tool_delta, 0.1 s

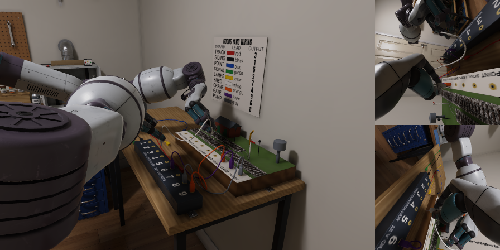R -94 318 809, 65 71 29, -37 -4 93, 0, tips 24 44 153, 27 70 155, 9 56 78. L 84 298 836, 57 70 -43, 49 14 86, 0, tips 19 -44 152, 27 -69 155, 9 -55 78. Base. Camera 445, 0 33 94, 100 -1 0

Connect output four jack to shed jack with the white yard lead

R507499510505498507500t504520493i502480492m500499500 L507490533500499499500t504480493i502521492m500500500 B500500500
